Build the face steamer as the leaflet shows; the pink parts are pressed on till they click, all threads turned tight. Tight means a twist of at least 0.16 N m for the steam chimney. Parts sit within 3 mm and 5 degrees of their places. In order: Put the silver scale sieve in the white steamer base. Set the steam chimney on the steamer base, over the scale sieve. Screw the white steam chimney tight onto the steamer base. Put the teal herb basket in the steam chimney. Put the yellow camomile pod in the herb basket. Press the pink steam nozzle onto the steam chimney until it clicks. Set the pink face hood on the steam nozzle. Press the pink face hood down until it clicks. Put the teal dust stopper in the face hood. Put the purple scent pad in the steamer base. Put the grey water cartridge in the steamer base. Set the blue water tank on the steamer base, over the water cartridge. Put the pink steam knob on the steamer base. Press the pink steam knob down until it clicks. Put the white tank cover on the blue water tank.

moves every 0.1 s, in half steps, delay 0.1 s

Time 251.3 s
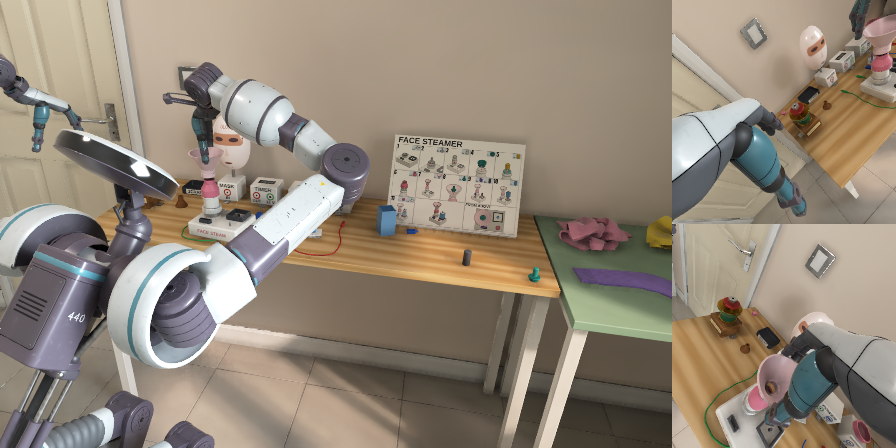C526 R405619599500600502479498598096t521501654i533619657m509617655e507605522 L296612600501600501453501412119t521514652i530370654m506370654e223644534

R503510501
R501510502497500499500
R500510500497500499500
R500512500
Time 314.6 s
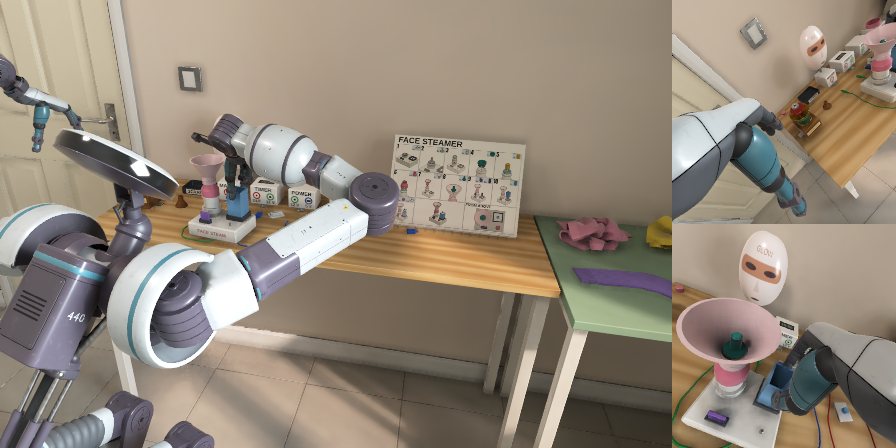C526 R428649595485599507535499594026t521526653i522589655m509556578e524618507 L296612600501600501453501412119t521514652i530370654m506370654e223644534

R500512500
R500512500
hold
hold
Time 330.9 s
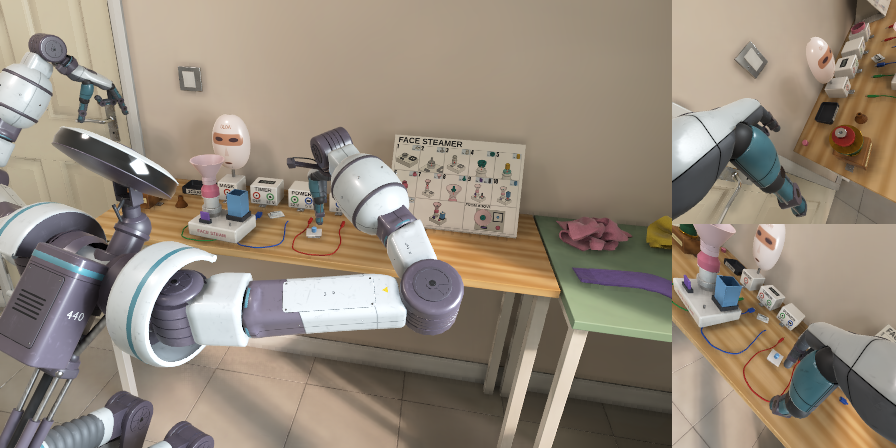C526 R491647556500600500489500599036t521519653i521597655m509554593e548635438 L307605654495599512425504434085t521514652i522371653m508446593e248636572

L504494502501500502500
L500498500
L500498500
hold
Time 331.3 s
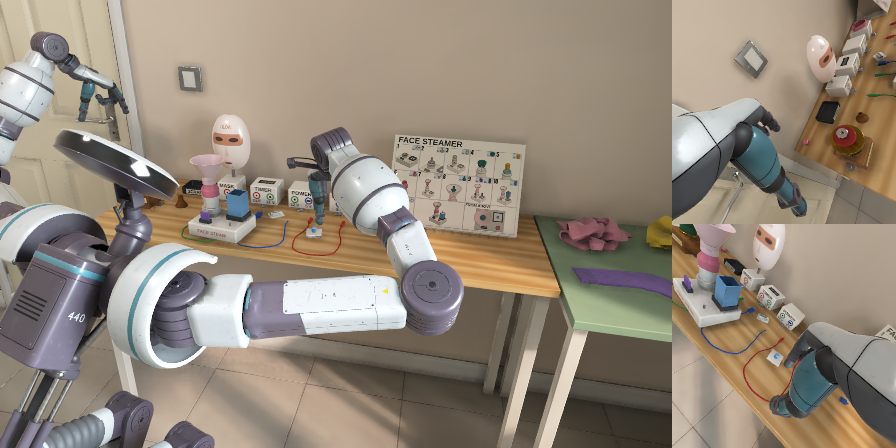C526 R491647556500600499489500599036t521519653i521597655m509554593e548635438 L307605655494599512426503433085t521514652i522371653m508446593e248636573

L501498502
hold
L498498501501500502500
hold
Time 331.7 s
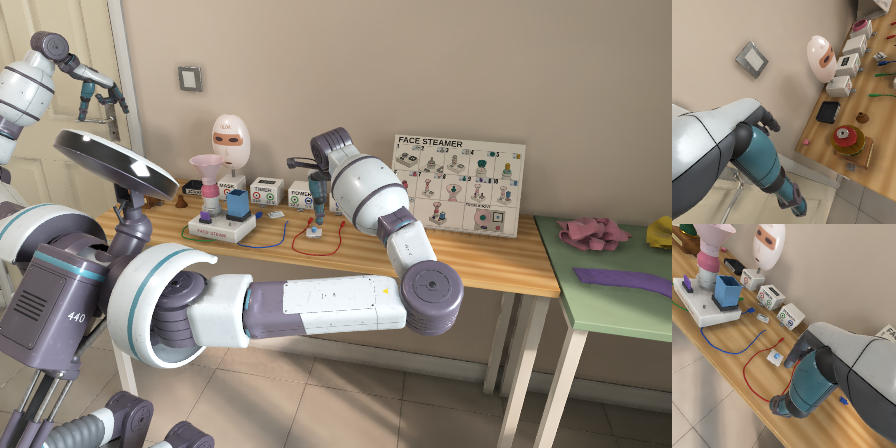C526 R491647556500600499489501599036t521519653i521597655m509554593e548635438 L307604655494599512426503433085t521514652i522371653m508446594e249635573

L500500500
hold
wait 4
L497502499
hold
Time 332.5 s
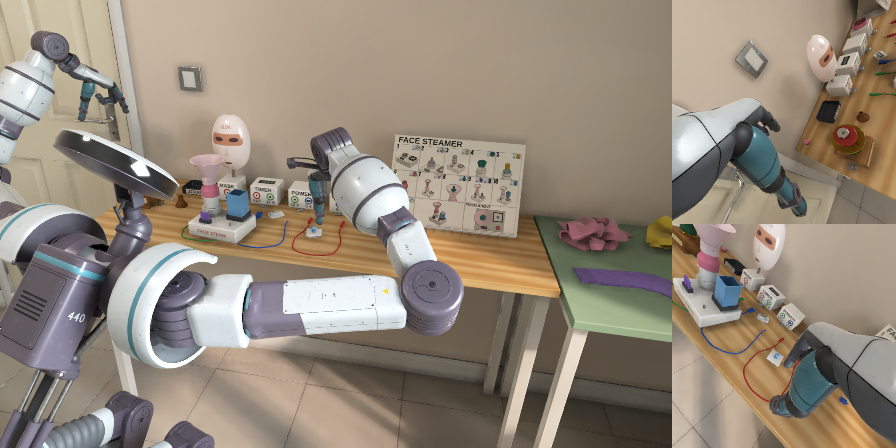C526 R491647556500600499489500599036t521519653i521597655m509554593e548635438 L307604655493599512426503433085t521514652i522371653m508446593e249635573

hold
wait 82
L503508505t500498501i499509502
L510520512500504500500t500495501i500513502
L521540522503508501500t500492501i500514501e490500488
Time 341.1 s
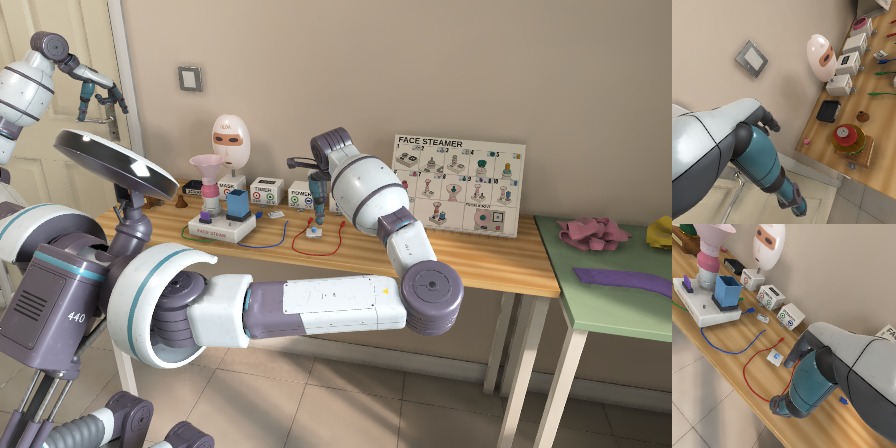C526 R491647556500600499489500599036t521519653i521597655m509554593e548635438 L307605655493599513426503433084t521514652i522373653m508446593e248636573

Re501494497 L530556531504512502500t500489501i500511500e485498484
L539570537507516503500t500488501i500510500
L546582544507518503500t500493499i500510500
L552588550508522502500t500495498i500511500
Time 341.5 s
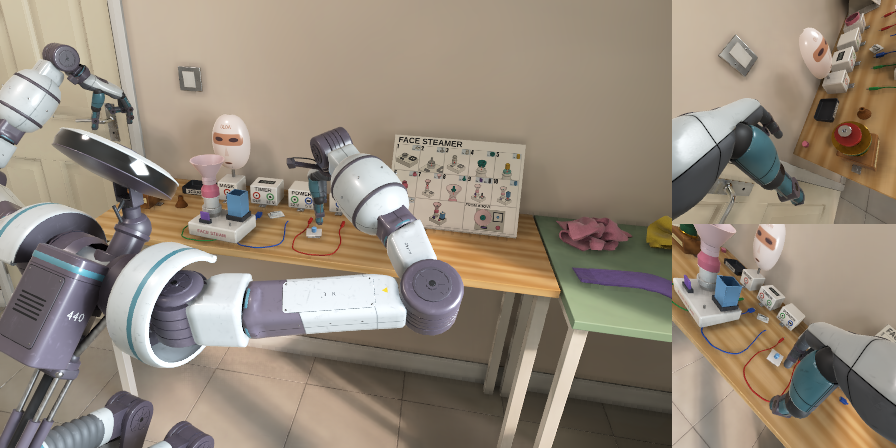C526 R491647556500600499489501599036t521519653i521597655m509554593e548635438 L312615661492598515421503439062t522500655i522390654m508446593e246636571

L551588548509522503500t500494499i500506500
L550584546511524502500t500491500i500505500
L550584546510524501500t500490500i500505500e510520512
L548586548510524501500t500489500e513522516
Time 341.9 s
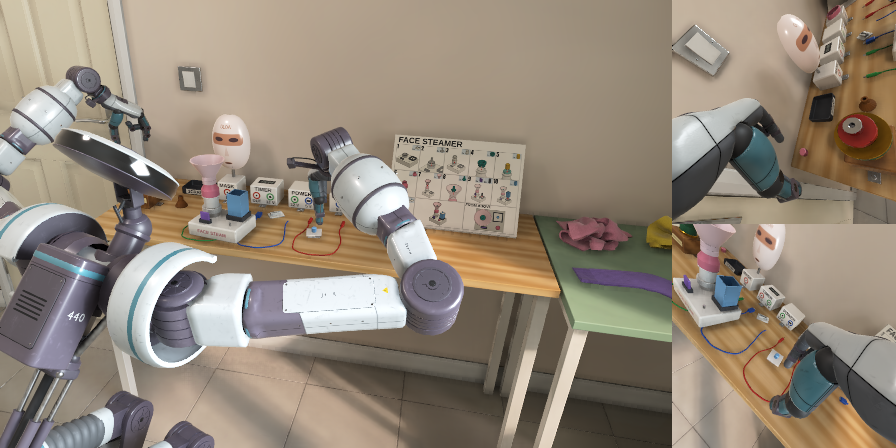C526 R491647556500600499489500599036t521519653i521597655m509554593e548635438 L323632671492597522412504452049t522493653i522400654m508446593e247639572

L546590549510524501500t500499500i500501500e512516514
L541590547510522501500t500489500i501513499m500500498
L536588544510520501500t500499500i500501500m500500499
L525584538507518500500t500497500
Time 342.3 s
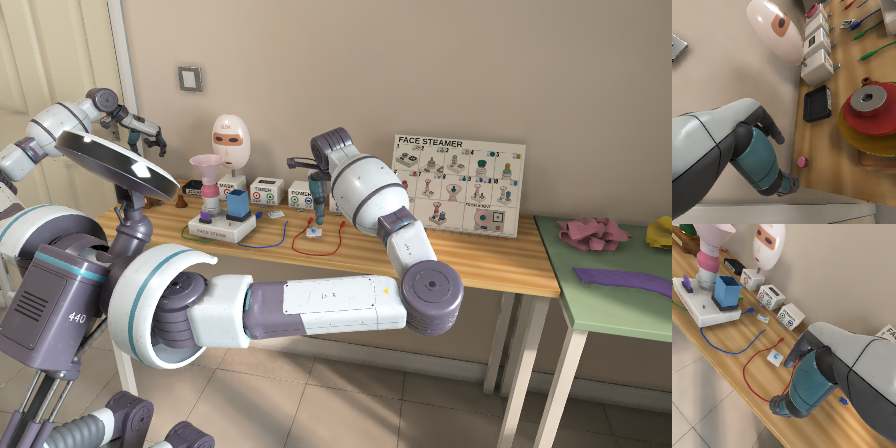C526 R491647556500600499489501599036t521519653i521597655m509554593e548635438 L331648680495596529406505466040t522485653i522404654m508446593e250642575

L515576531506514498500t499500500m500500501e507508507
Re499502503 L505556523504508499500e501502502
L502536513503504501500t500499500
L499518506
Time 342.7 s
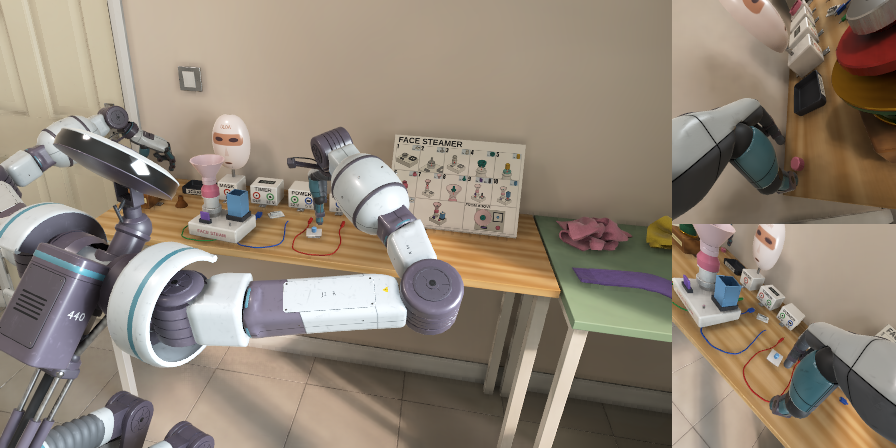C526 R491647556500600499489501599036t521519653i521597655m509554593e548635438 L336664688498594533403506477035t521481653i522405654m508446593e252644577

hold
hold
hold
hold
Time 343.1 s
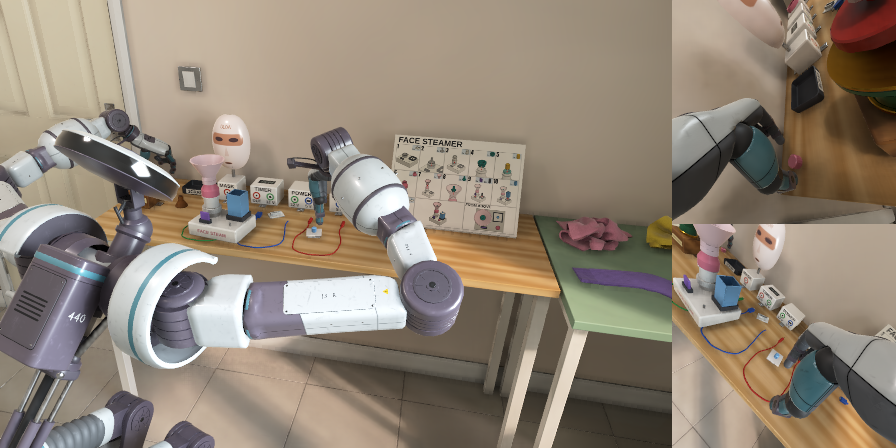C526 R491647556500600499489501599036t521519653i521597655m509554593e548636438 L336667689498594534403506478034t521480653i522405654m508446593e252644577

hold
L503500501
hold
L503500501
hold
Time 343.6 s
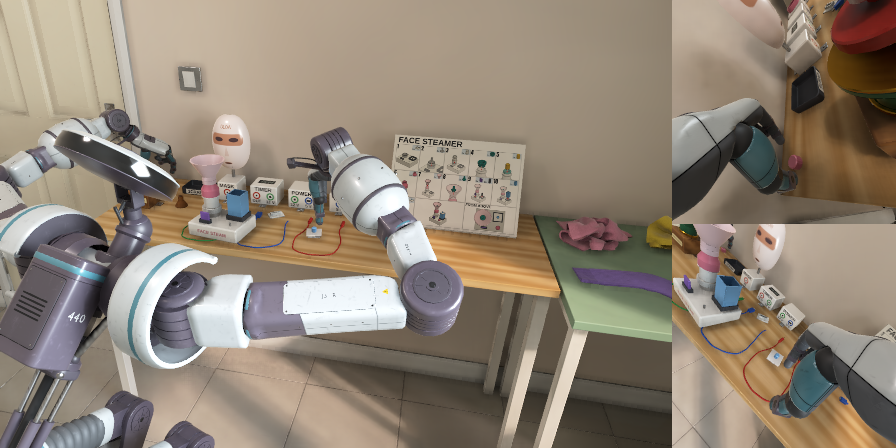C526 R491647556500600499489501599036t521519653i521597655m509554593e548636438 L337667689498594534403506478034t521480653i522405654m508446593e252644577

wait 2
L501504502t500496500i500503500
L501510504502500499500t500495500i500504500
L499518506t500495500i500504500
L496524508502502499500t500496500i500504500
L497526509t500496500i500504500
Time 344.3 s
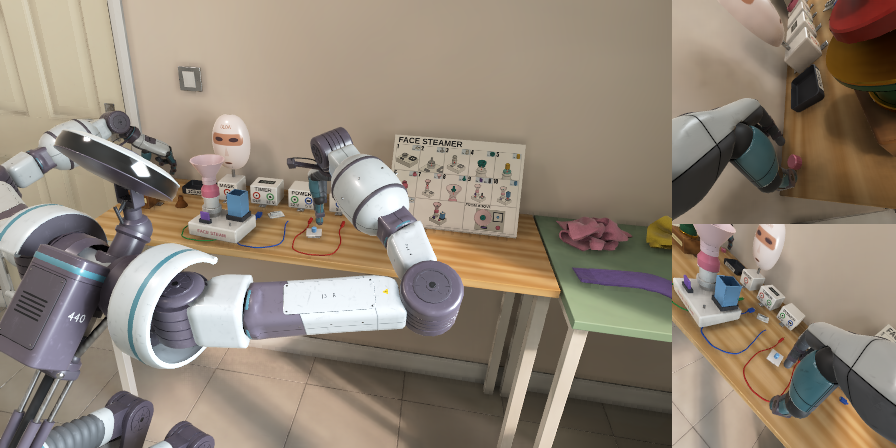C526 R491647556500600499489500599036t521519653i521597655m509554593e548636438 L337669690499594535403507478028t521476653i522408654m508446593e252645577

L499526510t500496500i500504500
L501520509t501483497i502517497m500500497
L501514504t500499500i500501500m500499500e500492500
L499506503
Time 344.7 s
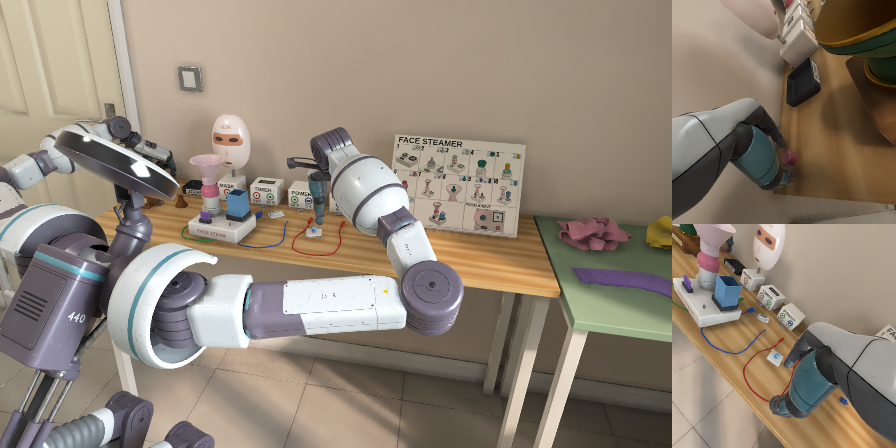C526 R491647556500600499489500599036t521519653i521597655m509554593e548636438 L336674692499594535402507479017t522468653i523416654m508446592e252645578

Lt500508501i499492501m500500502
hold
Lt500501500
hold
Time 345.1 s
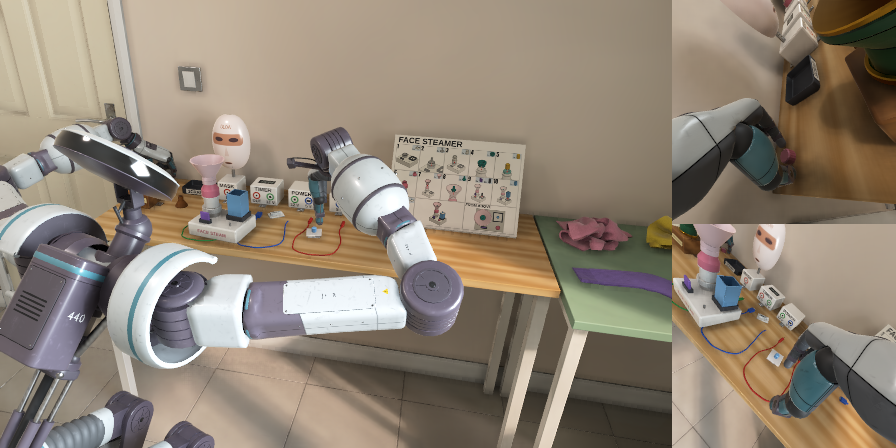C526 R491647556500600499489500599036t521519653i521597655m509554593e548635438 L336675692499594535402507479022t521471653i522413654m508446593e252644577

Lt500496500i500502500
Lt500495500i500503500
Lt500495500i500503500
Lt500496500i500503500
Lt499497500i500503500
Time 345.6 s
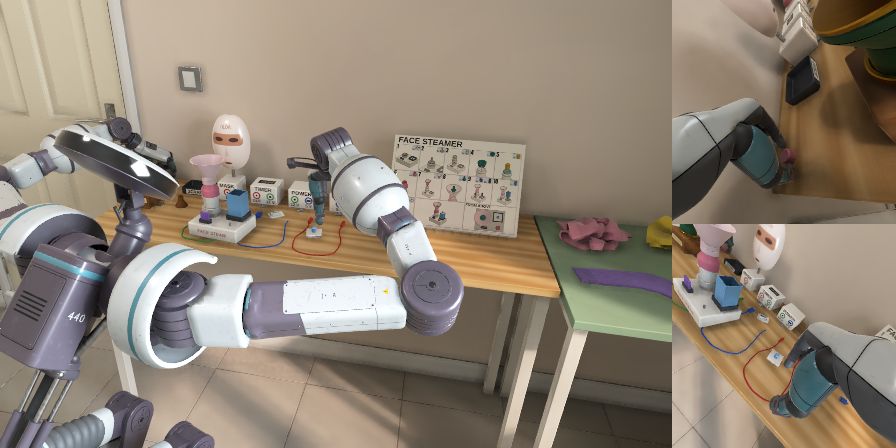C526 R491647556500600499489500599036t521519653i521597655m509554593e548635438 L336675692499594535402507479017t522467653i523414654m508446593e252644577

Lt499497500i500503500
Lt500497500i500503500
Lt500496500i500504500
hold
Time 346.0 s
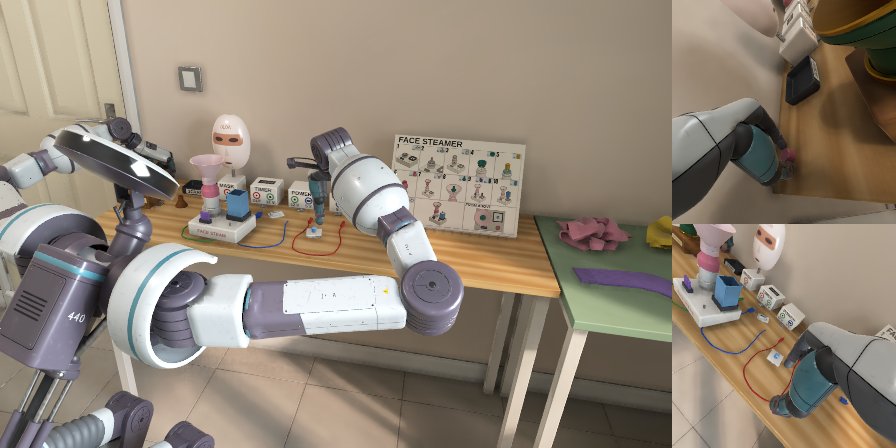C526 R491647556500600499489500599036t521519653i521597655m509554593e548635438 L336675692499594535402507479011t521463653i523418655m508446593e252644577

Lt500501500i500499500
Lt501497499i501504499m500500499
Lt501492498i501508498m500501496
Lt501489497i501511497
